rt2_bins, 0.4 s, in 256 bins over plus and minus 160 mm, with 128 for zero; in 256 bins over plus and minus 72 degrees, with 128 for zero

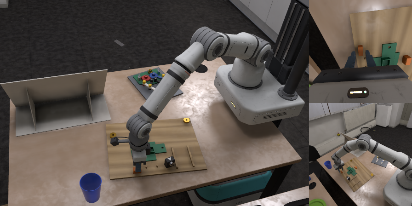R 667 276 53, 0 0 -100, -15 -99 0, 30. Base. Camera 895 994 1076, -27 -69 -67, -95 30 6

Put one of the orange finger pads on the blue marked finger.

0 128 128 125 127 128 128 186 128 128 128
